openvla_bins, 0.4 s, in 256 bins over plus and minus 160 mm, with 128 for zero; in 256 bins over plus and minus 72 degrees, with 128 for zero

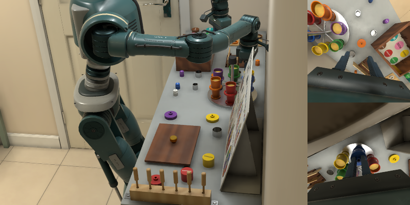R 364 -108 1844, 8 85 52, -39 51 -77, 15. L 276 -248 2001, 7 85 52, -36 -46 81, 54. Base. Camera 1009, -8 -85 -52

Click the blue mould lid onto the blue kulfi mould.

129 141 136 128 128 128 0 128 128 128 128 128 128 125 128 128 128
